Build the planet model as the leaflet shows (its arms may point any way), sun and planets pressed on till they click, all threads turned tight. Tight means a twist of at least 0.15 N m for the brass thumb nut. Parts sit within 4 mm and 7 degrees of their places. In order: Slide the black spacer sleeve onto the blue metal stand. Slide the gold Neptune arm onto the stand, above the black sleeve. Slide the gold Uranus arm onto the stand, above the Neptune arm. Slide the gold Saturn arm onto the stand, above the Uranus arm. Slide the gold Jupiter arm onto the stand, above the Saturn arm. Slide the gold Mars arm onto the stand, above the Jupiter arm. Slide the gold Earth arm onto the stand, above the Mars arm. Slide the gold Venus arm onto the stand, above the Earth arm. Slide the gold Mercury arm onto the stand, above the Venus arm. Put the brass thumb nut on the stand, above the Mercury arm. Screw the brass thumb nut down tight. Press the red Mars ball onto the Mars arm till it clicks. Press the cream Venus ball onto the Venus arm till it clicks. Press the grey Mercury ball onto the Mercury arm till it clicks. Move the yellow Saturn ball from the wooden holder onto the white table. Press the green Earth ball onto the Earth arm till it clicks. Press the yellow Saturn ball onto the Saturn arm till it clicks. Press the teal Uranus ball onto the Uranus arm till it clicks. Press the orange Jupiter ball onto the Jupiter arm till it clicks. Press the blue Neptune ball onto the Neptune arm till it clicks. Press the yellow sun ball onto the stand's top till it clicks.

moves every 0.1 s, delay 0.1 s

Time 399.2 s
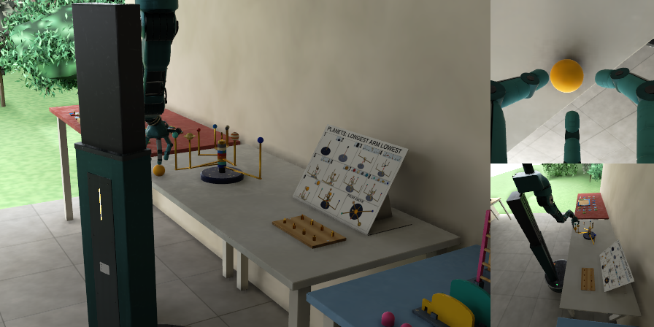C516 R411673863500600500429500430061t500461653i534519652m467519652e417601789

R501511506
R501517507
R501520504
R501519501
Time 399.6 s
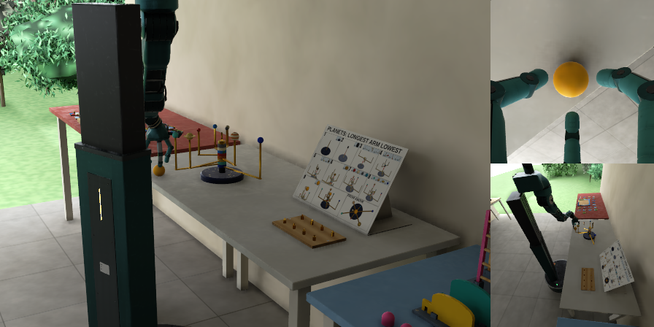C516 R411679866500600500429500430062t500461653i534520652m466519652e416597795

R500515500
R500509500
hold
hold
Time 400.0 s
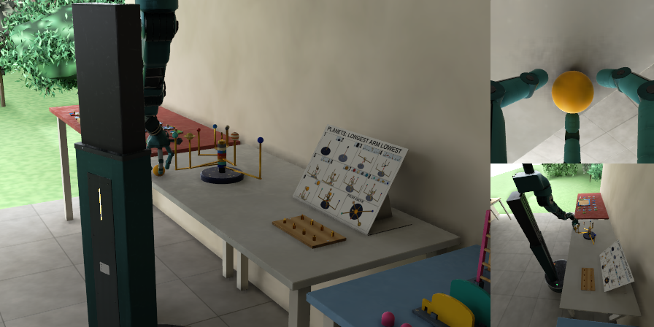C516 R411684866500600500429500430062t500461653i534520652m466519652e415594798

Rt500501500
Rt500507500i495497500m505497500
Rt500512500i490494500m510494500
Rt500511500m510494500
Rt500506500i496498500m504498500
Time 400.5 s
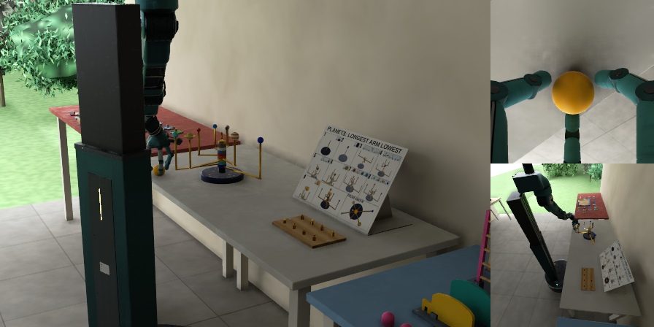C516 R411684866500600500429500430047t500469653i528516652m472516652e415594798

Rt500502499
Rt500510496i488493495m512493495
Rt500518492i478487489m523487489
Rt500522490i473484486m528484485
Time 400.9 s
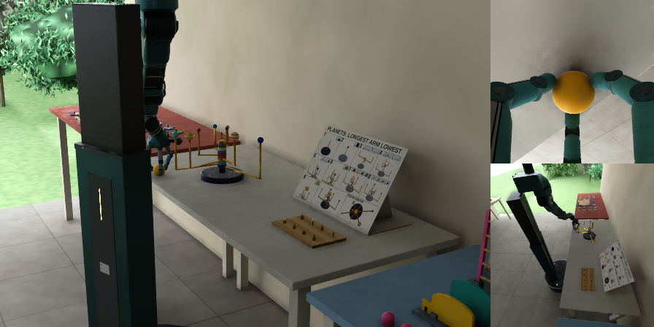C516 R411684866500600500429500430044t500472652i527515652m473515653e415594798

R500495500
R500487500t500520491
R501475500500501500500m526485486
R502464501500502500500
